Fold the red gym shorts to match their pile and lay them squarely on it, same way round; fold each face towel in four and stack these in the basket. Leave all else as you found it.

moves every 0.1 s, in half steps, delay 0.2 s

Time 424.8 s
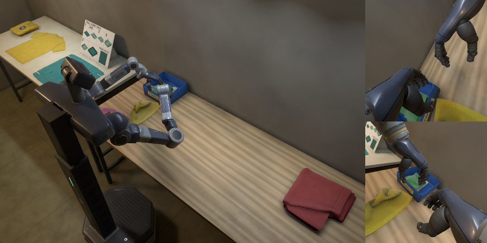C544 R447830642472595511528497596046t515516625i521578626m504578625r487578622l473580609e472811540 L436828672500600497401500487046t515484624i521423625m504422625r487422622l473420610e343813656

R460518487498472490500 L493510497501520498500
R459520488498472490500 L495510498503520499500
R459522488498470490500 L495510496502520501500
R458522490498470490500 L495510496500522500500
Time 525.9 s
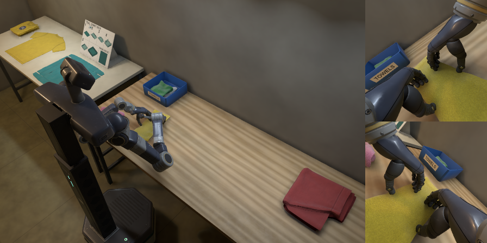C544 R437870625483598507512495599057t516511624i521582625m504582625r488583622l472584609e457834520 L417870637514598488418505443056t515489624i521418626m504417625r487417622l472415609e326852594

Rt499505500i500495500m500495500r500495500l500494500 Lt500495500i500505500m500505500r500505500l500504500
Ri500495500r500495500l500494500 Li500505500m500505500r500505500l500504500
Rt500505500i500495500m500496500r500495500l500494500 Lt499496500i500505500m500505500r500505500l500504500
Rt500505500i500495500m500496500r500495500l500494500 Lt499496500i500506500m500505500r500506500l500504500
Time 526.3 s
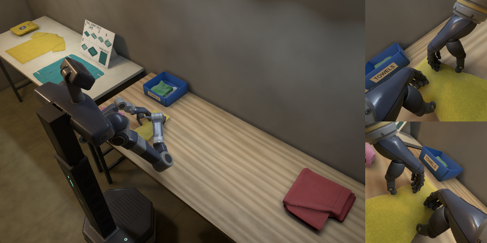C544 R437870625483598507512495599048t515513624i521576625m504578625r488578622l472576609e457834520 L418870637514598488418505443047t516485624i521424626m504422625r488423622l472421609e326852594

Rt500505500i500495500m500496500r500495500l500495500 Lt500496500i500506500m500505500r500506500l500504500
Rt500505500i500495500m499496500r500495500l500495500 Lt500495500i500506500m500505500r500506500l500504500
Rt500505500i500494500m499496500r500495500l500495500 Lt500495500i500506500m499506500r500506500l500504500
Rt499505500i500494500m499496501r500494500l500495500 Lt500495500i500506500r500506500l500505500
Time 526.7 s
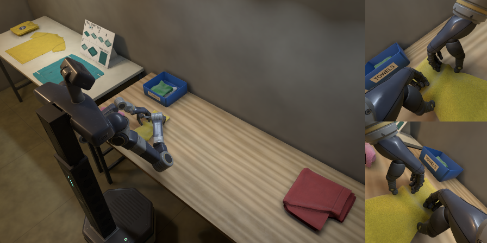C544 R437870625483598507512495599041t516517625i521570626m505575625r488573622l472570609e457834520 L418870637514598488418505443039t515482624i521431626m505425626r488430622l472426609e326852594

Rt499506500i500494500m500496501r500494500l500495500 Lt500495500i500506500m499506500r500506500l500505500
Rt499506500i500494500m500495500r500494500l500495500 Lt499495500i500507500m500506500r500506500l500505500
Rt500506500i500493500m500494500r499494499l500495500 Lt499494500i500507500m500506500r500506499l500505500
Rt500506500i500493500m500494500r499493499l500495500 Lt499494500i500508499m500507499r500506499l500506500
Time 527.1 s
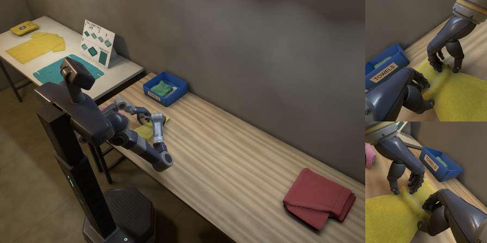C544 R437870625483598507512495599031t515521625i521564626m504571626r488568622l472563609e457834520 L418870637514598488418505443029t516478625i521437626m504429626r488437622l472432609e326852594

Rt500507500i500492499m500495500r500494499l501495500 Lt500494500i500509499m500507499r500506500l500506500
Rt500507500i500491499m500494500r500495500l501495500 Lt500493499i500509499m500507499r500505500l500506500
Rt499507500i500491499m499494500r500495500l500495500 Lt500493499i499508499m500506499r500505500l501506500
Rt499508499i499492499m499494500r500495500l500495500 Lt500493499i499509498m500506499r500506500l501506500
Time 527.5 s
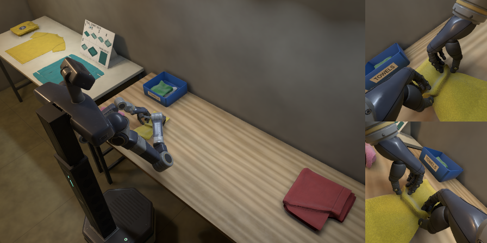C544 R437870625483598507512495599020t516527625i522558626m505565626r487562622l473557609e457834520 L418870637514598488418505443018t515473625i522443627m504436626r488443622l472439610e326852594

Rt499508499i499491498m499494499r500495500l500495500 Lt499493500i499504499m500505500r500505500l500506500
Rt500504499i499496498m500494499r500495500l500495500 Lt499493500m500505500r500506500l500506500
Rt500506498i499494498m500498499r500492500l500499500 Lt499498500m499506500r500505499l500506500
Rt501518495i499488496m500496498 Lt500496499i500505498m499502499r500502499
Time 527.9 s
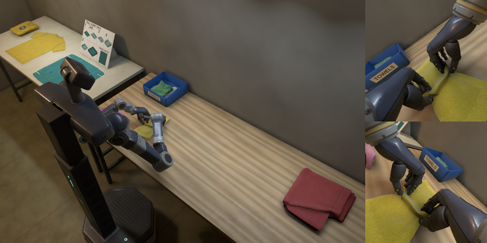C544 R437870626483598507512495599014t515529626i522555627m504561626r487557622l472551609e457834520 L418870637514598488418505443013t516470626i521445627m505439626r487449622l472446610e326852594

Rt502529490i498482493m500494497 Lt501482495i499513496m500505498l500502499
Rt503535485i498478490m500492496 Lt502471489i498518493m500508496
Lt503464484i497523490m501510495r500501500
Rt503531486i500478491m501494498r501494497l500499500
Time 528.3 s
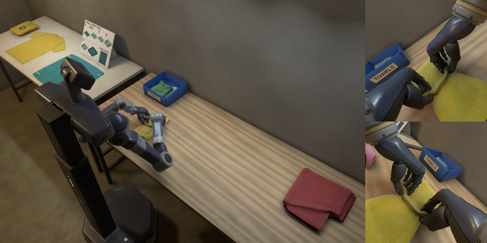C544 R437870626483598507512495599006t516535624i519554626m504557624r487552622l472551609e457834520 L418870637514598488418505443008t516466625i521445627m504441626r487450622l472450609e326852594

hold
Rt503531486i499477490r501495498 Lm500507497
Rt503532485m500494498l500498500
hold
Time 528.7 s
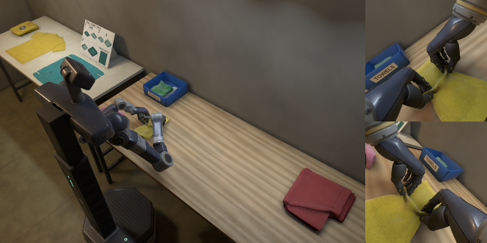C544 R437870626483598507512495599004t517535624i521553626m505555624r488548621l472550609e457834520 L418870637514598488418505443005t518465624i523446627m505443624r487451622l472450609e326852594

hold
Lm500507497
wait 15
R504498495 L497496501
R504486495498502499500 L497484501
R503476497 L497474501499498502500
R503468497498502499500t502533485 L496466500
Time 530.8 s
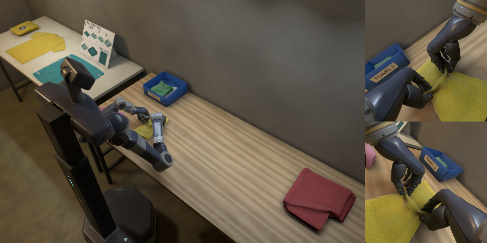C544 R437869625483598507512495599004t517535624i521553626m504555624r488548621l472549609e457834520 L418869637514598488418504443005t518464624i523445627m504443624r487451622l472450609e326852596

R502460496499502502500r500498499 L495462502500498500500e499494541
R501456498499504502500 L495458502498498499500e498492548
R503454499i497477490m500494498 L495454502498496499500
R503452499500504500500 L497452501
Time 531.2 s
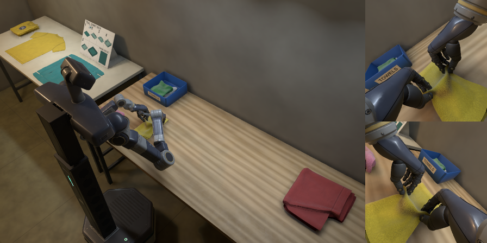C544 R437862625482598507514496599004t517535624i521553627m504555624r488546620l472549609e459832522 L418862637514598487419504442005t518464624i523445627m504443624r487451622l472450609e326851604

R503450497499506502500e520478513 L497450501497498501500
R503450499499506502500e521476516 L495448502497496501500
R501450498499508502500t502534485e519478517 L496450505498496499500
R503450499499508502500 L498450505498496499500
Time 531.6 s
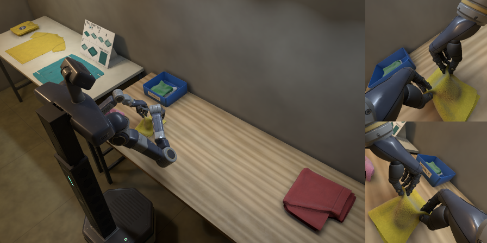C544 R437852625481598507517497598004t517535625i523553626m504555624r488545620l472549609e463828525 L418851637514598486420503440005t518464624i523445627m504443624r487451622l472450609e328848615

R503452499499508502500m500493497 L498452505
R503456499499508502500 L496456505497498501500
R503460499499506502500 L496460505497498501500
R503462499500506500500 L498464505498496499500
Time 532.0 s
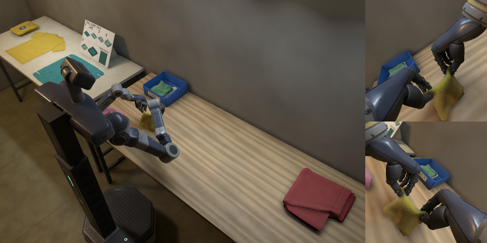C544 R437842626480598507523497597004t517535625i523553626m504555625r488545620l472549609e466824529 L418841638515598485422503438005t518464624i524446627m504443624r487451622l472450609e332844625

R503468499500504500500 L498468505
R503474499499504502500 L497474503
L497484503
hold
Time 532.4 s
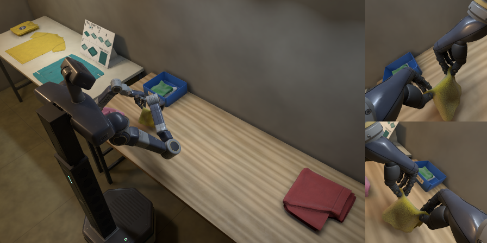C544 R437835626479597508527498596003t517535625i523553626m503555625r488545620l472549609e468821532 L418834639516597484423502436005t518464624i524445627m504443624r487451622l472450609e335840630

R502498496
hold
hold
hold
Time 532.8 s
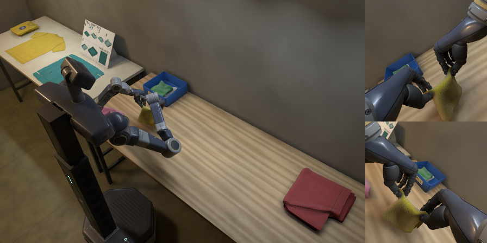C544 R437833626478597508528498596003t517535625i523553626m503555625r488545620l472549609e468821532 L418833639516597484423502436005t518464624i524445627m504443624r487451622l472450609e335840631

hold
hold
hold
hold
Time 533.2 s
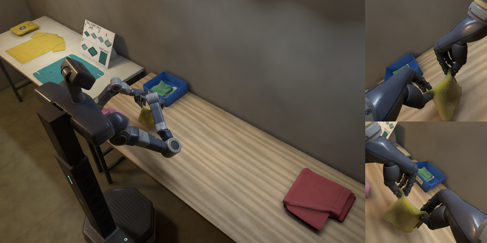C544 R437833626478597508528498596003t517535625i523553626m503555625r488545620l472549609e468821532 L418833639516597484423502436005t518464624i524445627m504443624r487451622l472450609e335840631

hold
hold
hold
hold
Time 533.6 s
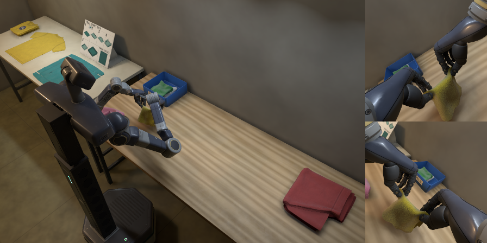C544 R437833626478597508528498596003t517535625i523553626m503555625r488545620l472549609e468821532 L418833639516597484423502436005t518464624i524445627m504443624r487451622l472450609e335840631

hold
hold
hold
hold
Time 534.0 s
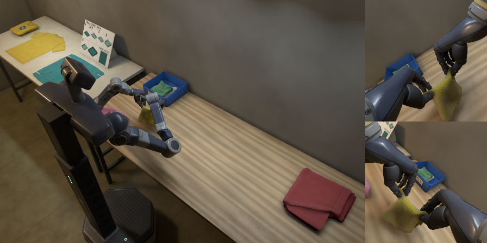C544 R437833626478597508528498596003t517535625i523553626m503555625r488545620l472549609e468821532 L418833639516597484423502436005t518464624i524445627m504443624r487451622l472450609e335840631

hold
hold
hold
hold
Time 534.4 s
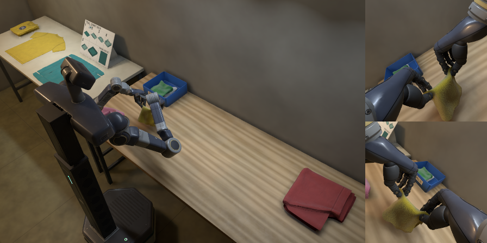C544 R437833626478597508528498596003t517535625i523553626m503555625r488545620l472549609e468821532 L418833639516597484423502436005t518464624i524445627m504443624r487451622l472450609e335840631

hold
hold
hold
hold
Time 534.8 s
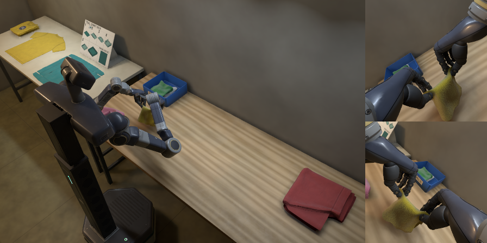C544 R437833626478597508528498596003t517535625i523553626m503555625r488545620l472549609e468821532 L418833639516597484423502436005t518464624i524445627m504443624r487451622l472450609e335840631

hold
hold
hold
hold
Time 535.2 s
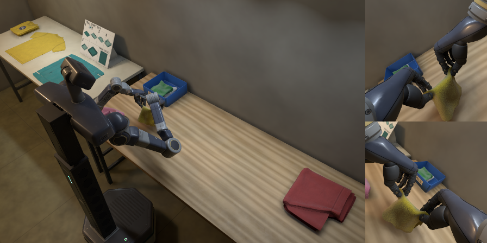C544 R437833626478597508528498596003t517535625i523553626m503555625r488545620l472549609e468821532 L418833639516597484423502436005t518464624i524445627m504443624r487451622l472450609e335840631

hold
hold
hold
hold
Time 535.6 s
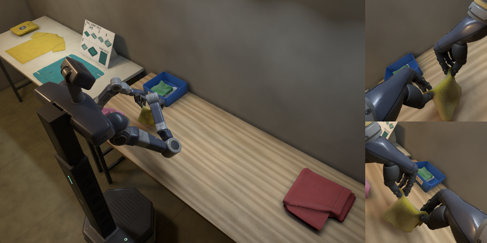C544 R437833626478597508528498596003t517535625i523553626m503555625r488545620l472549609e468821532 L418833639516597484423502436005t518464624i524445627m504443624r487451622l472450609e335840631

hold
hold
hold
hold
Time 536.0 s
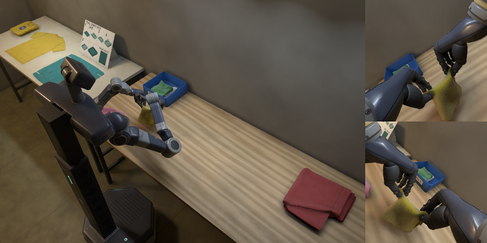C544 R437833626478597508528498596003t517535625i523553626m503555625r488545620l472549609e468821532 L418833639516597484423502436005t518464624i524445627m504443624r487451622l472450609e335840631

R504488502501502498500 L498490505
R505478504500506500500 L500480511498502499500
R506470505500510500500 L502470514
R507466508500510500500e513474521 L503464517497504501500
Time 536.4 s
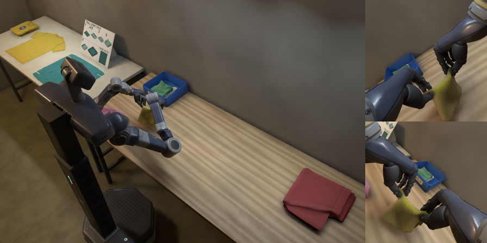C544 R438832627479597508529498596003t517535625i523553626m503555625r488545620l472549609e469819534 L418832639516597484423502436005t518464624i524445627m504443624r487451622l472450609e336839633

R507460510499512502500e514470524 L504460520
R507456510499514502500e512470527 L505458522500504500500
R507454510500514500500 L505454522500506500500
R509452510500514500500 L505452522498504499500e516460538
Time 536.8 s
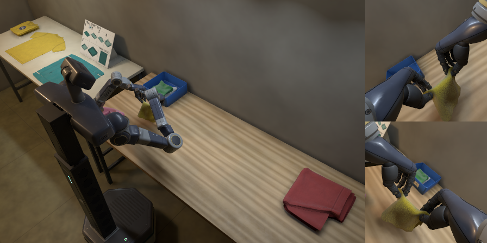C544 R439824629478597510536499593003t517535625i523553626m503555625r488545620l472549609e471814539 L420824643515597482421501438005t518464624i524446627m504443624r487451622l472450609e340833640

R509454510499514502500 L505454522498504499500
R509456510499512502500 L505456522498504499500
R509458510500512500500 L504458520498504499500
R506462507500512500500 L503462519500504500500
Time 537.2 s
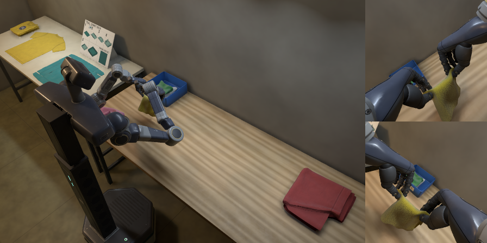C544 R440815632478597512545500589003t517535625i523553626m503555625r488545620l472549609e472807545 L422815648515597480419501442005t518464624i524445627m504443624r487451622l472450609e344825647

R505468504502510501500 L502468516500504500500
R505474502500508500500t503534484 L501474512
R504484500 L499484508
R503494497500502500500
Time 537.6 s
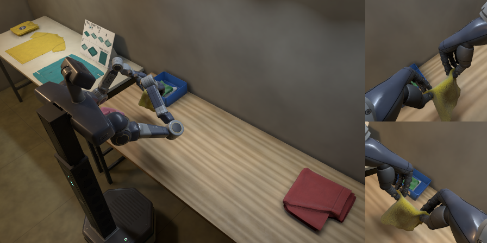C544 R441808635478597514552500585003t516535625i523553626m503555625r488545620l472549609e473802550 L424808651515597479417501444005t518464624i524445627m504443624r487451622l472450609e347819651

hold
hold
R502498495
hold
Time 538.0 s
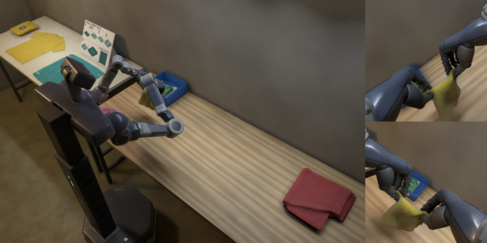C544 R441807635478597514553500585003t516536625i523553626m503555625r488545620l472549609e473802550 L424807652515597479417501444005t518464624i524445627m504443624r487451622l472450609e347819651

hold
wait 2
B503502501
B511507504
L496498505499500502500 B523514508
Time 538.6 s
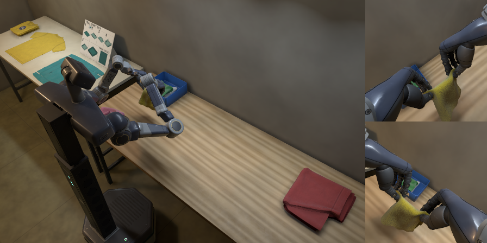C544 R441806635478597514553500585003t516536625i523553626m503555625r488545620l472549609e473802551 L424806652515597479417501444005t518464624i524445627m504443624r487451622l472450609e347819651

B534521511
B541526513
B545529515
B545529516
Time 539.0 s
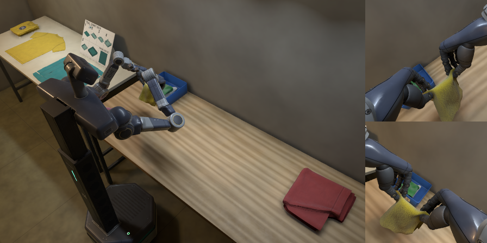C544 R441807654478597513550500586003t516536625i523553626m503555625r488545620l472549609e475802570 L423806670515597479419500442005t518464624i524445627m504443624r487451622l472450609e346819667

B542527515
L494494495 B535523512
B526517509
B515510505
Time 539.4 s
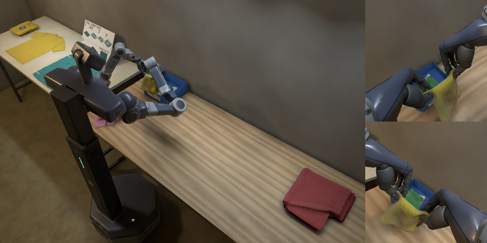C544 R439807681477597512546500589003t517535625i523553626m503555625r488545620l472549609e477802598 L420807696516596479421500438005t518464624i524445627m504443624r487451622l472450609e344819688

hold
hold
hold
hold
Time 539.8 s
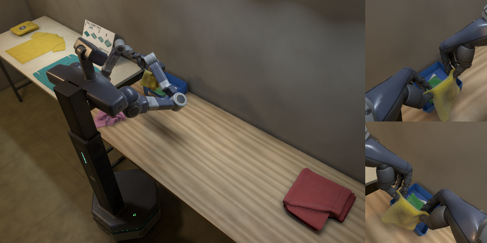C544 R438807685477597512545500589003t517535625i523553626m503555625r488545620l472549609e477802603 L419806700516596479422500437005t518464624i524445627m504443624r487451622l472450609e343819693

hold
hold
hold
hold
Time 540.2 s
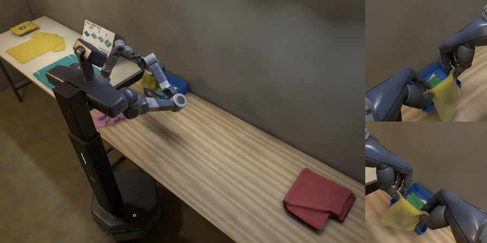C544 R438807685477597512546500589003t517535625i523553626m503555625r488545620l472549609e477802603 L420807700516596479422500437005t518464624i524445627m504443624r487451622l472450609e343819693

hold
hold
R498500499500500500500 L498500499500500500500
hold
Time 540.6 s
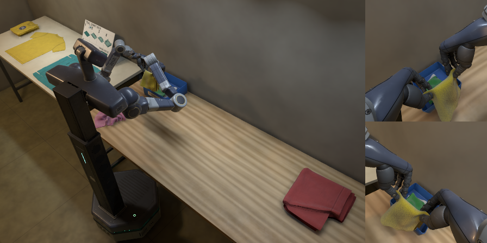C544 R438807685477597512545500589003t517535625i523553626m503555625r488545620l472549609e477802603 L420806700516597479422500437005t518464624i524445627m504443624r487451622l472450609e343819693

L498498499
hold
hold
R502498496
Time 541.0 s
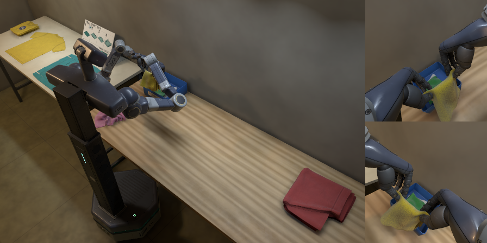C544 R438807685477597512545500589003t517535625i523553626m503555625r488545620l472549609e477802603 L420807700516596479422500437005t518464624i524446627m504443624r487451622l472450609e343819693

hold
hold
hold
hold
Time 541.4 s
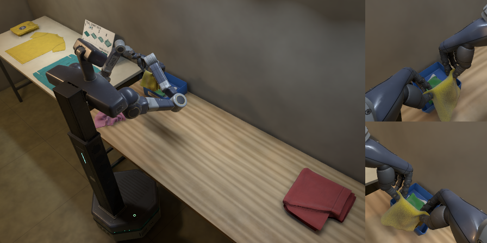C544 R438807685477597512545500589003t517535625i523553626m503555625r488545620l472549609e477802603 L420807700516596479422500437005t518464624i524446627m504443624r487451622l472450609e343819693

hold
hold
hold
hold
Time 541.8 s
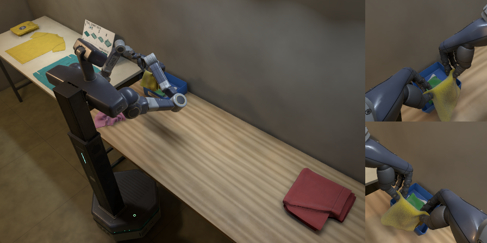C544 R438807685477597512545500589003t517535625i523553626m503555625r488545620l472549609e477802603 L420807700516596479422500437005t518464624i524446627m504443624r487451622l472450609e343819693

hold
hold
hold
hold
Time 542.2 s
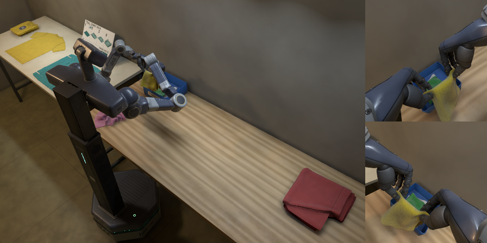C544 R438807685477597512545500589003t517535625i523553626m503555625r488545620l472549609e477802603 L420807700516596479422500437005t518464624i524446627m504443624r487451622l472450609e343819693

hold
hold
hold
hold
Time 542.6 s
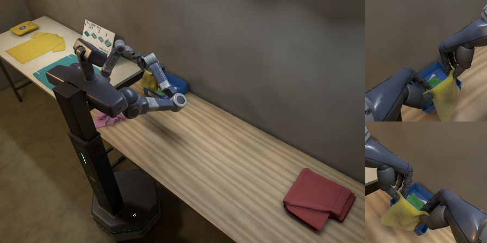C544 R438807685477597512545500589003t517535625i523553626m503555625r488545620l472549609e477802603 L420807700516596479422500437005t518464624i524446627m504443624r487451622l472450609e343819693

hold
hold
hold
hold
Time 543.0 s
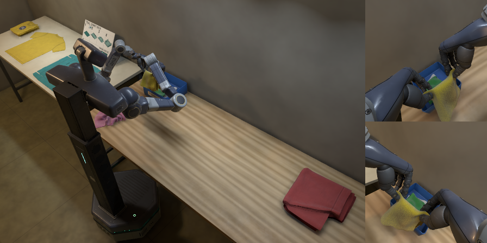C544 R438807685477597512545500589003t517535625i523553626m503555625r488545620l472549609e477802603 L420807700516596479422500437005t518464624i524446627m504443624r487451622l472450609e343819693

hold
hold
hold
hold
hold
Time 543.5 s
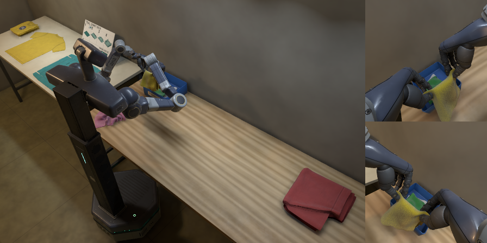C544 R438807685477597512545500589003t517535625i523553626m503555625r488545620l472549609e477802603 L420807700516596479422500437005t518464624i524446627m504443624r487451622l472450609e343819693

hold
hold
hold
hold
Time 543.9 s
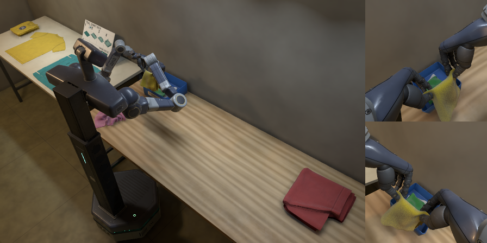C544 R438807685477597512545500589003t517535625i523553626m503555625r488545620l472549609e477802603 L420807700516596479422500437005t518464624i524446627m504443624r487451622l472450609e343819693

R507498510 L504498511502502501500
R513498521502502501500 L511498525
R518498528501502503500 L517498532504504502500
R521500531501502503500 L518498534505504502500
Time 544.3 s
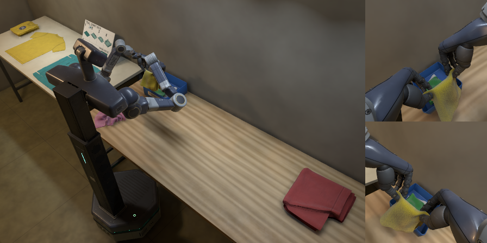C544 R439807688477596513546500589003t517535625i523553626m503555625r488545620l472549609e477802604 L421807702516597480421500438005t518464624i524446627m504443624r487451622l472450609e344818693

R520500533503502503500 L518500539505504502500
R521500536 L518500539504506502500
R524500535503502503500 L520500539505506502500
R522500534503504503500e498490510 L520502539506506505500
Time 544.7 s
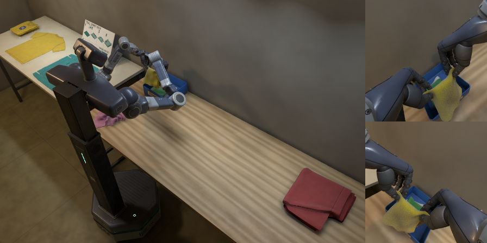C544 R444807696474596513547500588003t517535625i523553626m503555625r488545620l472549609e475801607 L426807711513597482419500442005t518464624i524446627m504443624r487451622l472450609e346814695

R521504531503504503500 L517504536506506505500
R518506528503504503500 L514504533505508502500
R515506520503504503500 L512506527507508503500
R511508514503502503500 L508508521507508503500
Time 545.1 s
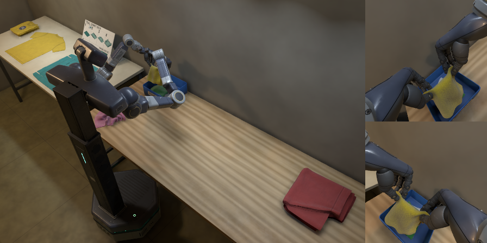C544 R448809704472595515549500587003t516535625i523553626m503555625r488545620l472549609e474800609 L430808719509598485416500446005t518464624i524446627m504443624r487451622l472450609e348811697

R508514506505502504500 L503512512507508503500
R504522500505502504500 L500518504509506504500
R502534495503502503500 L497532501509506504500
R501546492502502505500 L495546498509506504500
